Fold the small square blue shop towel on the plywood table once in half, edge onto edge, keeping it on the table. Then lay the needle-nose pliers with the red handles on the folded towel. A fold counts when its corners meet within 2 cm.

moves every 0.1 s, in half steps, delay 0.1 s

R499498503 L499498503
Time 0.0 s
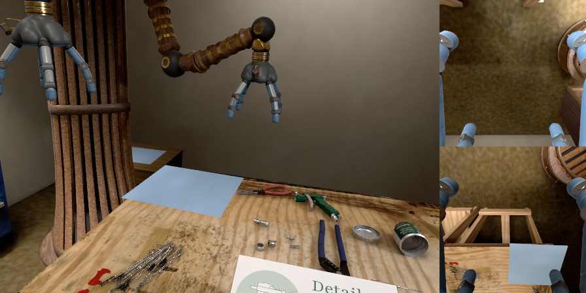C517 R386530462500600500586500551195t500390679i609500679m500609679r391500679e283469474 L535553534500600500414500449195t500610679i610500679m500390679r390500679e452517588

Li503500499r497500499
Li513500495r487500495
Li523500489r477500489
Li529500483r471500483
Li523500484r477500484
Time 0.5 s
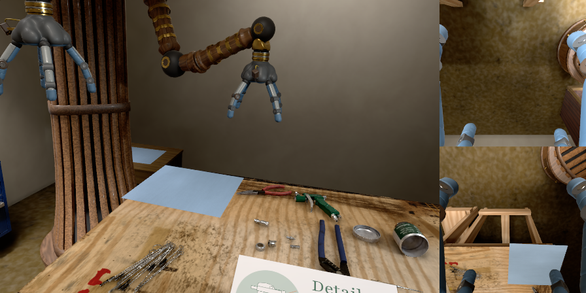C517 R386530462500600500586500551195t500390679i609500679m500609679r391500679e283469474 L535553534500600500414500449195t500610679i632500669m500390679r368500669e452517588

Li513500490r487500490
Li506500495r494500495
hold
hold
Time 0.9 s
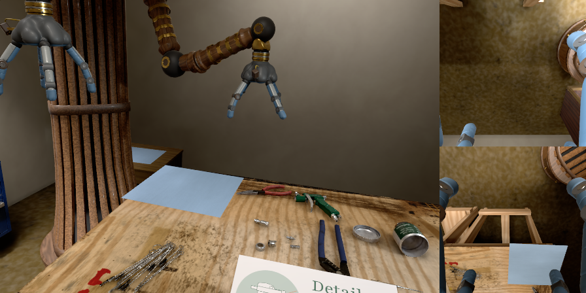C517 R386530462500600500586500551195t500390679i609500679m500609679r391500679e283469474 L535553534500600500414500449195t500610679i644500659m500390679r356500659e452517588

Ri503500499r497500499
Ri513500494r487500494
Ri523500489r477500489
Ri526500486r474500486
Ri521500486r479500486
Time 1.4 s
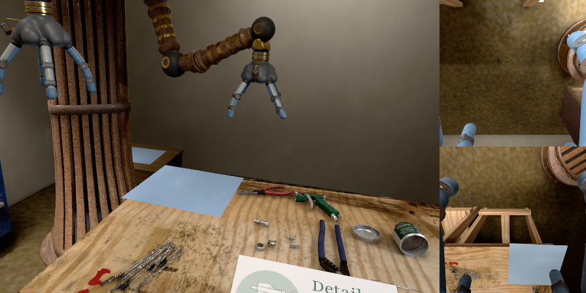C517 R386530462500600500586500551195t500390679i631500669m500609679r369500669e283469474 L535553534500600500414500449195t500610679i644500659m500390679r356500659e452517588

Ri514500489r486500489
Ri509500493r491500493
hold
Rt500501500 Lt500499500m500501500
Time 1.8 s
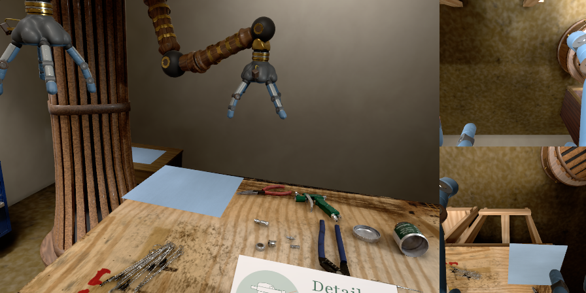C517 R386530462500600500586500551195t500390679i646500658m500609679r354500658e283469474 L535553534500600500414500449195t500610679i644500659m500390679r356500659e452517588

Rt500506500m500494500 L497502492500508500500t500494500m500506500
Rt500511500m500489500 L494506477500522500500t500488500m500512500
Rt500511500m500489500 L493508461500536500500t500489500m500512500
Rt500509500m500489500 L491510448500546500500t500491500m500511500
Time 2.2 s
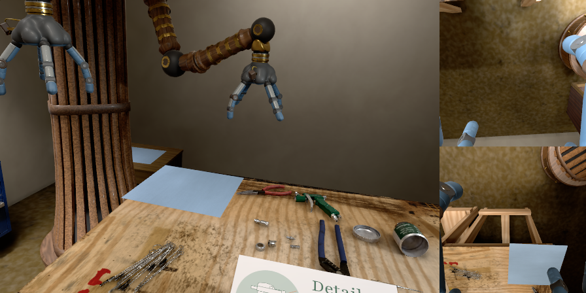C517 R386530462500600500586500551178t500401679i644500659m500599679r356500659e283469474 L534554529500600501407500463177t500598679i644500659m500402679r356500659e453516587

Rt500506500m500489500 L488514440498554501500t500494500m500511500
Rt500505500m500489500 L487516439497556499500t500495500m500511500
Rt500505500m500489500 L487514439499556498500t500495500m500511500
Rt500507500m500489500 L487514439499556498500t500493500m500511500
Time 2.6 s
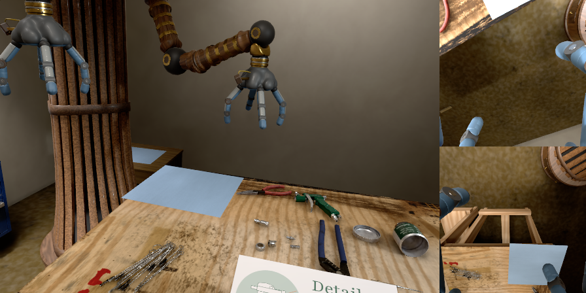C517 R386530462500600500586500551157t500409679i644500659m500586679r356500659e283469474 L531558515500600501400500505156t500591679i644500659m500415679r356500659e456513582

Rt500508500m500489500 L486514437498556501500t500492500m500511500
Rt500508500m500489500 L486514437498556501500t500492500m500511500
Rt500508500m500489500 L487514439497556499500t500492500m500512500
Rt500508500m500489500 L487514439497556499500t500492500m500512500
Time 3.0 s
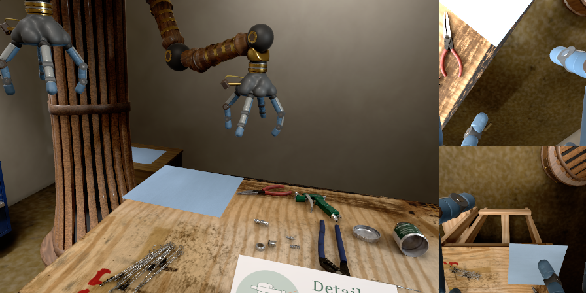C517 R386530462500600500586500551137t500418679i644500659m500574679r356500659e283469474 L529561503500600501409500542136t500582679i644500659m500426679r356500659e458510578

Rt500508500m500488500 L488514437497558499500t500492500m500512500
Rt500508500m500488500 L487514439497558499500t500492500m500512500
Rt500508500m500488500 L487512439498556501500t500492500m500512500
Rt500510500m500487500 L487512439498556501500t500489500m500512500
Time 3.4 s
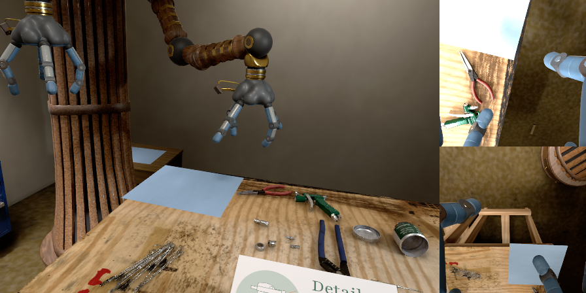C517 R386530462500600500586500551110t500429679i644500659m500559679r356500659e283469474 L526565486500600501441499581108t500571679i644500659m500443679r356500659e463502570

Rt500512500m500487500 L489512442497550499500t500488499m500513498
Rt500512500m500487500 L489512449497542499500t500488499m500513493
Rt500513500m500487500 L489510456497526499500t500488500m500512490
Rt500513499m500487499 L491506462497510499500t500489500m500511487
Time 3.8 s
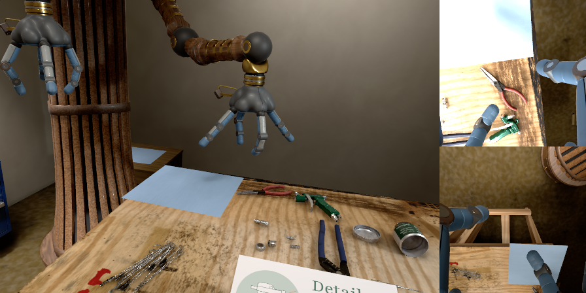C517 R386530462500600500586500551083t500442679i644500659m500545679r356500659e283469474 L524568475500600501468499595081t500557678i644500659m500457675r356500659e466495564

Rt500513499m500493499 L495502475t500489498m500512490
Rt500513500m500494500 Lt500488492m500511494
Rt500512500m500496500 Lt500489490m500505498
Rt500511500 Lt500490488m500504499
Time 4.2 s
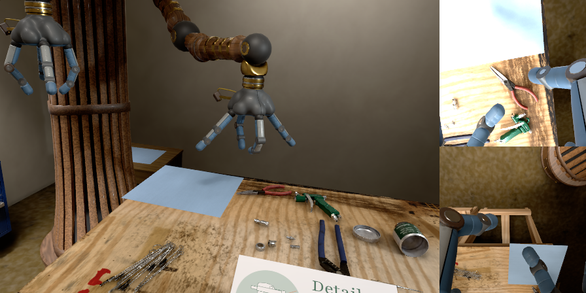C517 R386530462500600500586500551054t500461679i644500659m500534679r356500659e282469474 L523569470500600500470500595049t500540672i644500659m500471663r356500659e467490559

Rt500507497i500500499m500486495r500500499 Lt500488491m500503500
Rt500501500i502500498m500499500r498500498 Lt500490495
Rt500504499i502500498m500495498r498500498 Lt500493498
R501498504t500512495i500500499m500487493r500500499 L499498506t500504502i501500499m500505497r499500499
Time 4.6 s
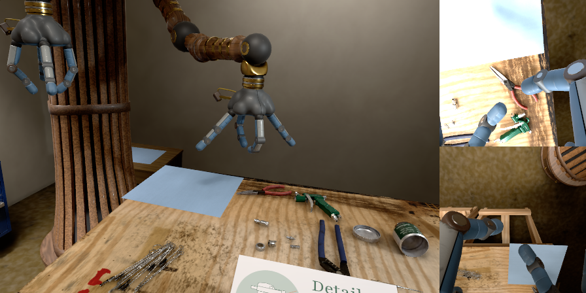C517 R386530462500600500586500551041t500467678i642500661m500528677r358500661e282469474 L523569470500600500470500595034t500528663i644500659m500474663r356500659e467490559

Rt500499501i504500496m500503501r496500496 Lt500499498i498500501m500514491r502500502
Rt500496502m500508503 Lt500502499i502500498m500499500r498500498
Ri508500493r492500493 Lt500497499i503500497m500496503
Ri505500496r495500496 Lt500497501i503500497m500492505
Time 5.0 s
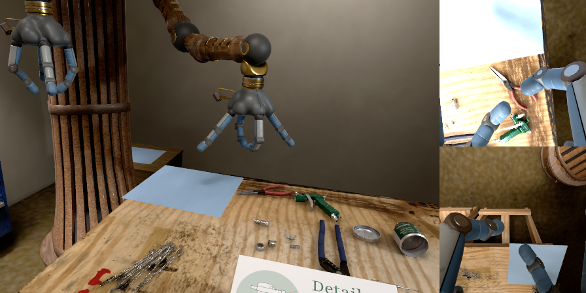C517 R386530462500600500586500551043t500468678i642500661m500530678r358500661e282469474 L523569471500600500470500595031t500529662i642500661m500478661r357500660e467491559

Ri505500496m500502501r495500496 Li505500496
R501496504 Li503500497
Ri501500499r499500499e507504495 L499496503e506494491
Re505508494 Li505500496e504502492
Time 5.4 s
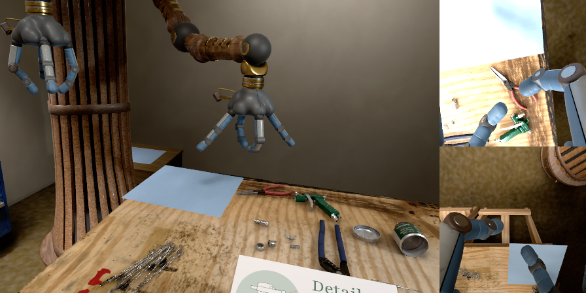C517 R386530462500600500586500551045t500467678i645500659m500532679r355500659e283469474 L523569470500600500470500595032t500526663i641500662m500475663r356500660e467491559

Re507510493 Li505500496e504508492
Re507510493 Le504510492
Re507514493 Le504514492
Re508516490 L501496504e506518491
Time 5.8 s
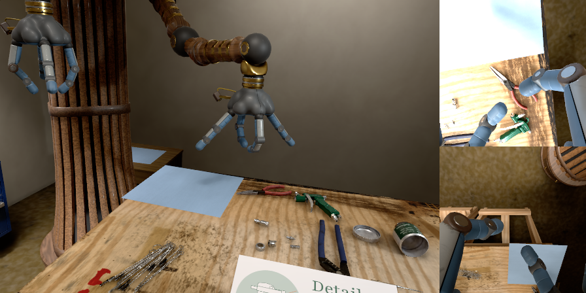C517 R386530462500600500586500551045t500467678i645500659m500532679r355500659e283472473 L523569470500600499470501595032t500526663i646500658m500474663r356500660e466496560

Re508518490 Le506522491
Re508518490 Le506522491
R499496503e509518489 Le506522491
Re509520489 Le508522490
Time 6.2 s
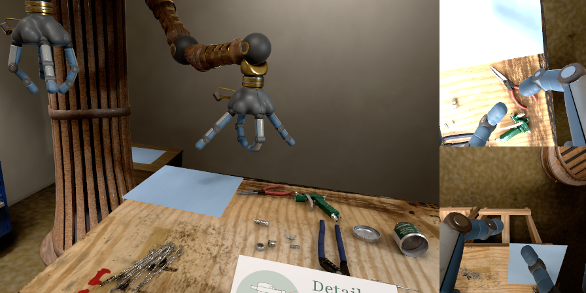C517 R386530462500600500586500551045t500467678i645500659m500532679r355500659e283476471 L523568471500600499470500595032t500526663i646500658m500474663r356500660e467504560

Re509520489 Le506524488
Re509520489 Le506524488
Re509520489 Le506524488
Re509520489 Le506524488
